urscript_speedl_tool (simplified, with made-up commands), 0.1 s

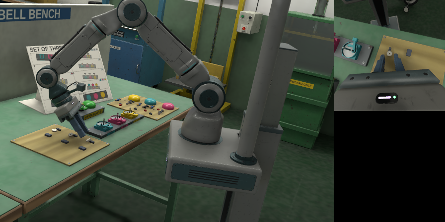R -211 559 1277, 59 80 -1, -8 5 -100, 26. Base. Camera 595, 5 32 94, 99 -15 0

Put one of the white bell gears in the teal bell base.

speedl(in_tool([0.000, 0.004, 0.027, 0.00, 0.00, 0.00]), a=5)
rq_move(195)
set_base([0.000, 0.000, 0.00])
